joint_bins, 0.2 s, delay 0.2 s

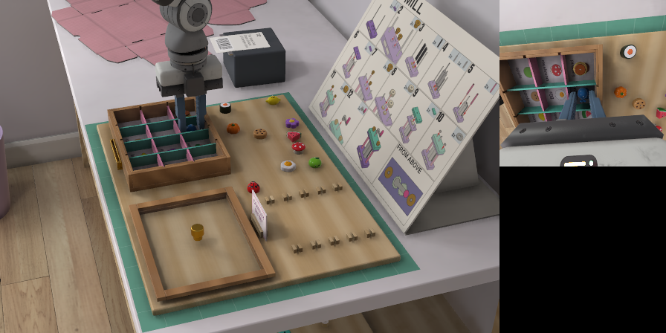R joints -17 41 101 0 39 -72, 583 159 43, -1 0 -100, 100 -2 -1, 24. Torso joints 488. Base. Camera 281 -1076 795, 26 79 -56, 95 -32 -1

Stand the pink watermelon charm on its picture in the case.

131 129 120 128 134 152 55 128 128 128 128
